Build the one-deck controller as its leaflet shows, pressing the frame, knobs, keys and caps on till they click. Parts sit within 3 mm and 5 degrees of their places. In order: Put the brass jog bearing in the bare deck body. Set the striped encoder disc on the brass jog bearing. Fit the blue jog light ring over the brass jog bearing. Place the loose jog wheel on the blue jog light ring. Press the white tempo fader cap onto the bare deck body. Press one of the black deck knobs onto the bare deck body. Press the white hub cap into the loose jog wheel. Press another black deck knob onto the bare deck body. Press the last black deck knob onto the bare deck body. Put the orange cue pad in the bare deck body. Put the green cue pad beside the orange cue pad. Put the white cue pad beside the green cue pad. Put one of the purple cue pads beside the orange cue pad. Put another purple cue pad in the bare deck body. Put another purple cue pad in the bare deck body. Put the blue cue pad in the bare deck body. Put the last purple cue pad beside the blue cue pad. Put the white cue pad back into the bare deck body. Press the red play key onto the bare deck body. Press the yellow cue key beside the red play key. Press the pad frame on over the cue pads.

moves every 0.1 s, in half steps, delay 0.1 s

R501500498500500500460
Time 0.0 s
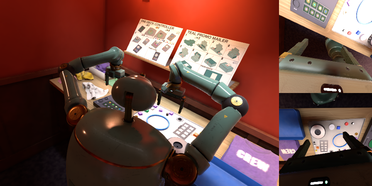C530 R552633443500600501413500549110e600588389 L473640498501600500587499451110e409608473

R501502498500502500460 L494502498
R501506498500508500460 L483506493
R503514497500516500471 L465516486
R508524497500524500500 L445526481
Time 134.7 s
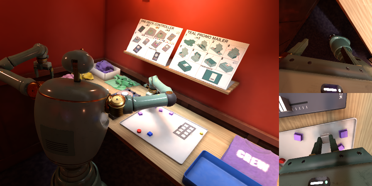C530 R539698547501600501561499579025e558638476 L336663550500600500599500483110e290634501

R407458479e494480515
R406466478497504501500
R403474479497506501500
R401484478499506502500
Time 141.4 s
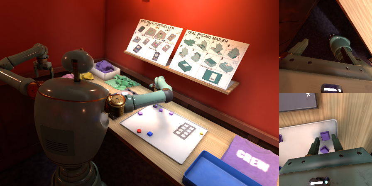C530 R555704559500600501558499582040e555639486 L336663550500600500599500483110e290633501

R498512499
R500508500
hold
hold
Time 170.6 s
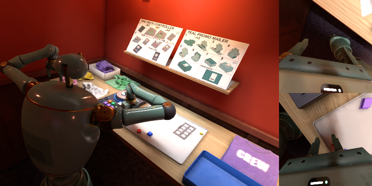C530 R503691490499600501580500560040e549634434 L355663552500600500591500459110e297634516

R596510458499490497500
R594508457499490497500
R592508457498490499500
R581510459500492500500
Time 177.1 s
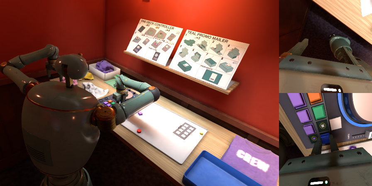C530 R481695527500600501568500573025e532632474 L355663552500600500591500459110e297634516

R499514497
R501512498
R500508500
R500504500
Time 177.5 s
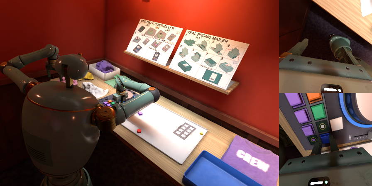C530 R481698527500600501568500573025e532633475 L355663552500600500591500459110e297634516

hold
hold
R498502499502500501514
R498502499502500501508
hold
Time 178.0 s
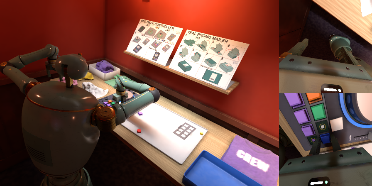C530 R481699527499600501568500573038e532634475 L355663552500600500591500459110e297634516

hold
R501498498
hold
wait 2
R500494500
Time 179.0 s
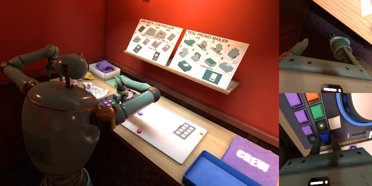C530 R483695527499600502570499571033e532633474 L354663552500600500591500459110e297634516

R580482499499526497507
R594496500499524497500
R595504503500524500500
R595510503500522500500
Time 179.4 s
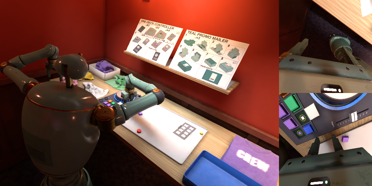C530 R500692527500600501582499558040e537631466 L355663552500600500591500459110e297634516

R592512502498520499500
R579512501499516497500
R565512500501512498500
R543514500501508498500
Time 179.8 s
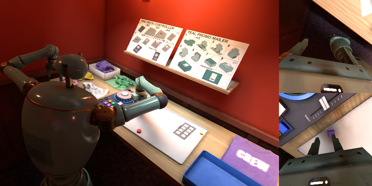C530 R518695528500600500589499546040e542633460 L355663552500600500591500459110e297634516

R523518501500506500500
R508518501
R502514501
R498508499
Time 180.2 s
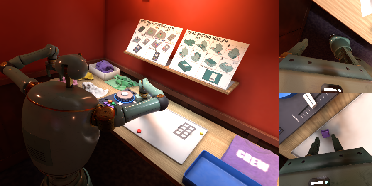C530 R523699528500600500590500543040e543635458 L355663552500600500591500459110e297634516

hold
hold
hold
R500506500
R500514500
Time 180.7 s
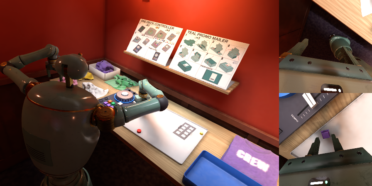C530 R522699528500600501590499543040e543636458 L355663552500600500591500459110e297634516

R500522500
R500526500
R501524498
R501518498
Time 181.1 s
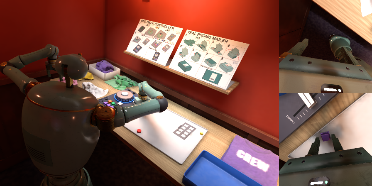C530 R522705528500600500590500543040e543638459 L355663552500600500591500459110e297634516

R500510500
R500508500
hold
hold
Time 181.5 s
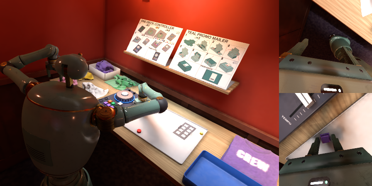C530 R523707528500600500590499543040e543639459 L355663552500600500591500459110e297634516

R499498497500500500460
hold
hold
hold
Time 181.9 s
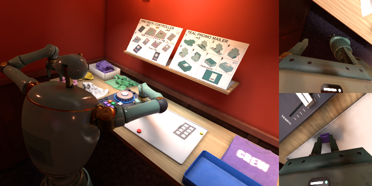C530 R522707528500600500590499543025e543640459 L355663552500600500591500459110e297634516

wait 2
R500494500
R498484499
R484468496500494500500
R466452493500484500500
R438446489500478500500
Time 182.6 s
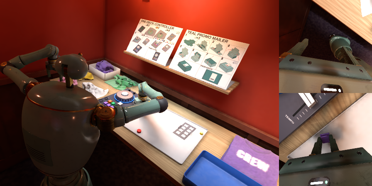C530 R521704528500600501590499544025e543638459 L355663552500600500591500459110e297634516

R412448483500476500500
R399456478500476500500
R395464478500476500500
R391476477499478502500
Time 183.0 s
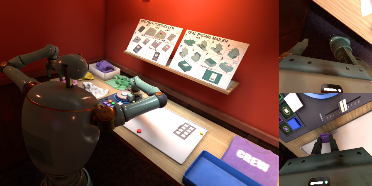C530 R505693525501600501581498559025e541632461 L355663552500600500591500459110e297634516

R390486479499480502500
R398496480499484502500
R415504482500486500500
R442512488
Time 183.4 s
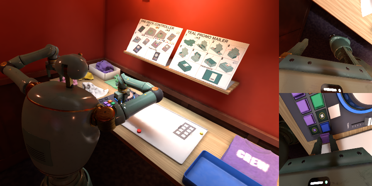C530 R482690521501600501572499570025e535629470 L354663552500600500591500459110e297634516

R468520494501494503500
R488520497
R496514499
R498508499
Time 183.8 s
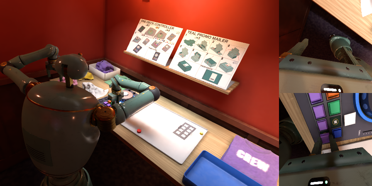C530 R474694519500600502568499573025e532631474 L355663552500600500591500459110e297634516

hold
R501502498
hold
hold
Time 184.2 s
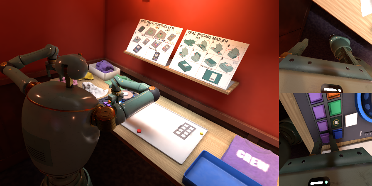C530 R474695519500600502568499573025e532632474 L355663552500600500591500459110e297634516

hold
R500506500
R500512500
R501514498
R501510498
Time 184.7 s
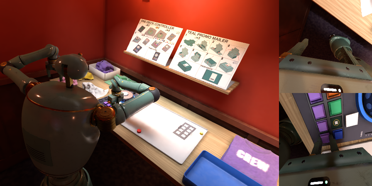C530 R474696519500600502568499573025e532633475 L355663552500600500591500459110e297634516

R499508497
R498504499
R500504500
hold
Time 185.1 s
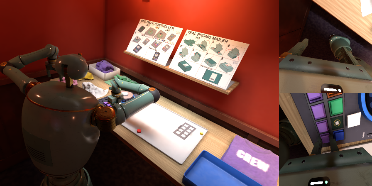C530 R474698519500600502568499573025e532634475 L355663552500600500591500459110e297634516

hold
R500502500500500500515
R500502500500500500508
hold
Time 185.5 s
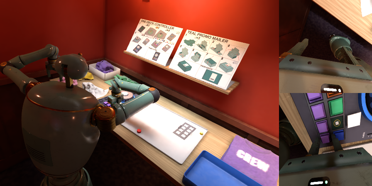C530 R474698519500600501568499573036e532634475 L355663552500600500591500459110e297634516

hold
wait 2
R501484498
R501470498
R498472499501498498500
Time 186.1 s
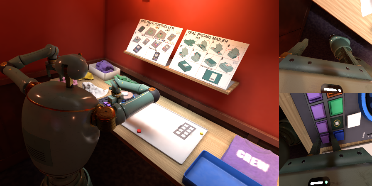C530 R474697519500600501568499573033e532634475 L355663552500600500591500459110e297634516

R500482500500494496500
R501484503499484491500
R503484503500476489508
R503488508501470487500
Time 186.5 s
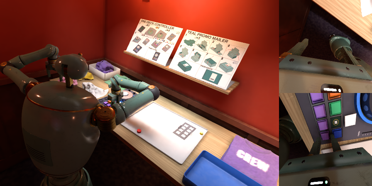C530 R474693519503600501564497577033e530630475 L355663552500600500591500459110e297634516

R503490514501466486500
R506494517502464484500
R506496517502464484500
R506498517500464483500
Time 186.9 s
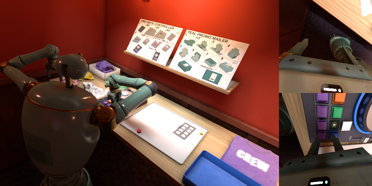C530 R475691522513599504543491590041e526624478 L355663552500600500591500459110e297634516

R506498517500466483500
R505498519501466486500
R506498517501464486500
R508498518502464484500
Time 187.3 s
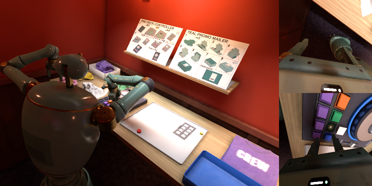C530 R476690526523597509517487598041e522620480 L354663552500600500591500459110e297634516

R508498518502466484500
R506498517501466486500
R506498517501466486500
R506498517500464483500
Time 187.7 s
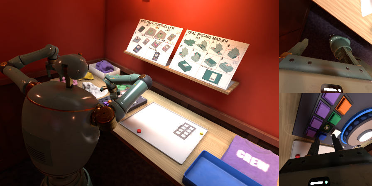C530 R478690530531594517490486598041e518617482 L354663552500600500591500459110e297634516

R506500517500464483500
R506498517501466486500
R506498517501466486500
R506498517502466484500
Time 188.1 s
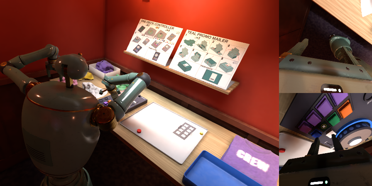C530 R479690534536590526463488592041e516614482 L354663552500600500591500459110e297634516

R505498519502464484500
R506498517501464486500
R507498516501466486500
R505498515501472487500
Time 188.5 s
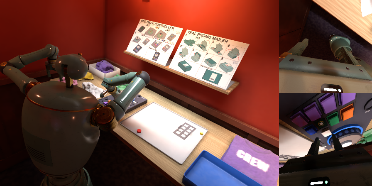C530 R480690538538585536440493579041e514612482 L354663552500600500591500459110e297634516

R504498512500476489500
R503498510501482492500
R502498505501490496500
R500498500501496498500
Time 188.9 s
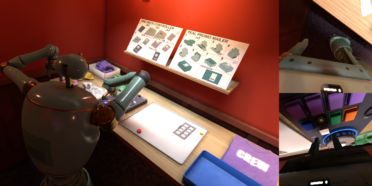C530 R481690541538582543426499567041e514611481 L354663552500600500591500459110e297634516

R501500498
hold
hold
R500506500
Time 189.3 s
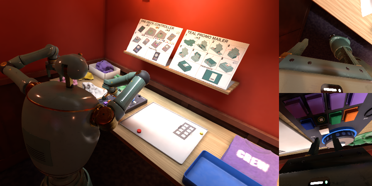C530 R481690541538581544425499566041e514611481 L355663552500600500591500459110e297634516

R500516500
R498524499
R498526499
R498522499
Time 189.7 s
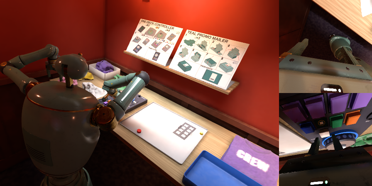C530 R481694541538581544425499566041e514612483 L355663552500600500591500459110e297634516

R501516498
R501508498
hold
hold
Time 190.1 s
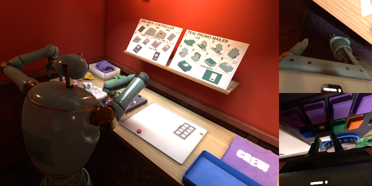C530 R481697541538581544425499566041e514615484 L355663552500600500591500459110e297634516

R500500500500500500460
hold
hold
hold
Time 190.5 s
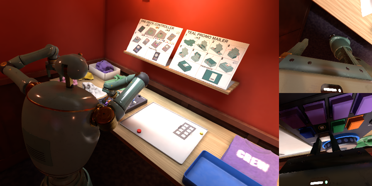C530 R481697541538581544425499566030e514615484 L355663552500600500591500459110e297634516

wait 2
R501486498
R501472496
R515458489
R532454478499504504500
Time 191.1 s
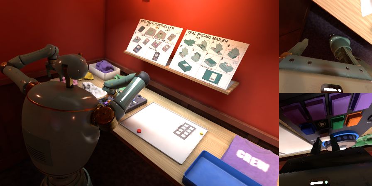C530 R482693541538581544425499566030e514613483 L354663552500600500591500459110e297634516

R546470471494510515500
R552490467490516526500
R554502465490520531500
R554504465490520531500
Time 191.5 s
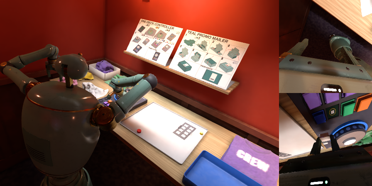C530 R492688535530588538431493572030e524611472 L355663552500600500591500459110e297634516

R552502465488520532500
R552500465488520532500
R552502465489520532500
R554504465490522531500
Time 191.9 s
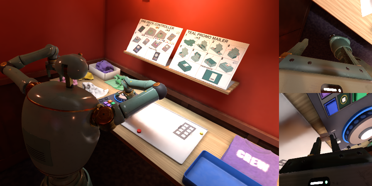C530 R503689527513595527445484582030e537617458 L355663552500600500591500459110e297634516

R554504467488522530500
R554504467488520532500
R552506467488520532500
R552510465490520531500
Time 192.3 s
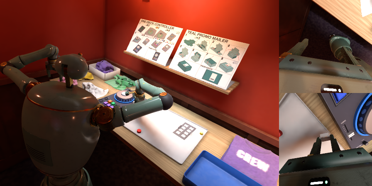C530 R515690520494598519462480590030e545624445 L354663552500600500591500459110e297634516

R552512467490520531500
R552512467488520532500
R554512467488520532500e508520469
R554512467488520530500
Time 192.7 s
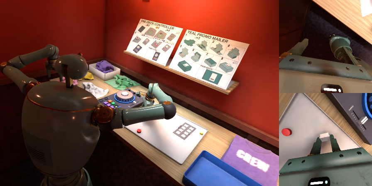C530 R526693513474596513481481596030e549631435 L355663552500600500591500459110e297634516

R552512465490520531500
R552512465490520531500
R554512467488520530500
R554512467488520530500
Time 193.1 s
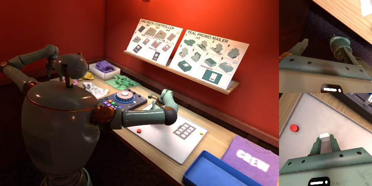C530 R537695506454588512499486599030e550636429 L355663552500600500591500459110e297634516

R552512467490520531500
R549512468490520531500
R540518475490516526500
R527526485492512520500
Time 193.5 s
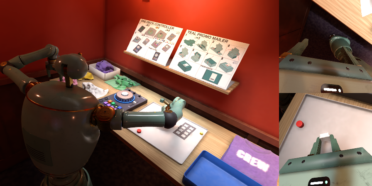C530 R548698499437577513516495599030e551640428 L355663552500600500591500459110e297634516

R512528492496508511500
R503524497
R501514498
hold
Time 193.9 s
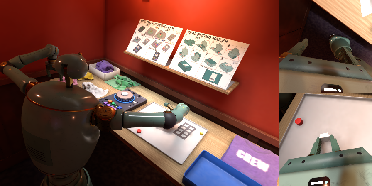C530 R551704498433572514520500598030e551643431 L355663552500600500591500459110e297634516

hold
R498498499
hold
R500504500
R500510500
R500512500
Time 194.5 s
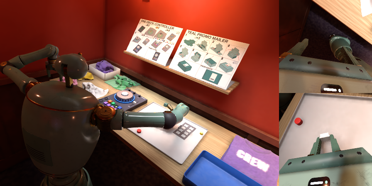C530 R551704498433573514520499598030e551643431 L355663552500600500591500459110e297634516

R498508499
R499504497
hold
R501500498
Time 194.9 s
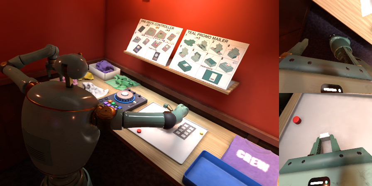C530 R551706498433573514520499598030e551644431 L355663552500600500591500459110e297634516

hold
R500500500500500500514
R500500500500500500512
hold
hold
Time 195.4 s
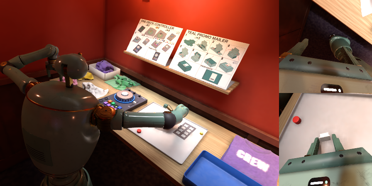C530 R551706498433572514520500598042e551644431 L355663552500600500591500459110e297634516

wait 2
R501494498499500497500
R501490498498500493500
R498488499497500481500
R498488499494500472500e500476478
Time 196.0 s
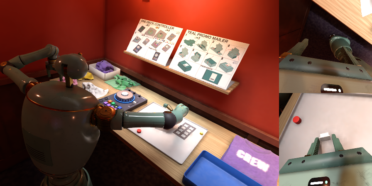C530 R551705498434574514520500598042e551644431 L355663552500600500591500459110e297634516

R498486499494500466500e500470478
R500488500493500463500
R500488500493500463500
R500488500493500463500
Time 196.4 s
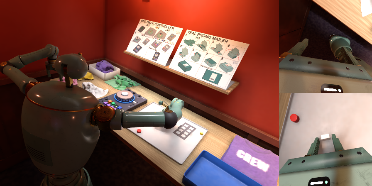C530 R551703498453588510520499598042e550638426 L355663552500600500591500459110e297634516

R499488497491500462500
R499486497491500462500e498494495
R500486500494498461500e500492500
R498488499494498461500
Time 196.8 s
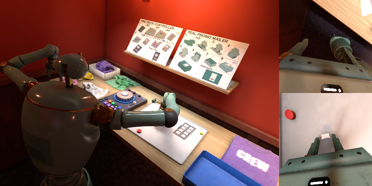C530 R551700498479598505520499598042e550635424 L355663552500600500591500459110e297634516

R497488501491500462500
R496490500491500462500
R493490502491500462500
R492492499493500463500e498490527
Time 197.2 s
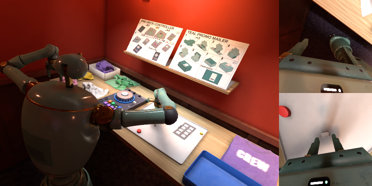C530 R550698498507600499520499598042e550632426 L355663552500600500591500459110e297634516

R491496501494500461500e496492533
R491502501492500460500
R495506502491500462500
R497508501493500463500
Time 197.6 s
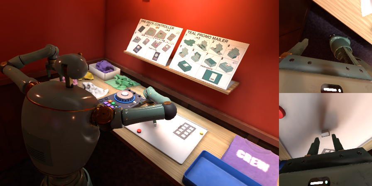C530 R548698498535593494520499598042e549629434 L355663552500600500591500459110e297634516

R498512499493500463500
R499512497493500463500
R500508500493500467500
R500506500493500474500
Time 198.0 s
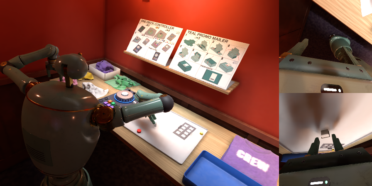C530 R548700499559580490520498598042e546626445 L355663552500600500591500459110e297634516

R499506497496500483500
R499508497497500490500
R501504498500500496500
hold
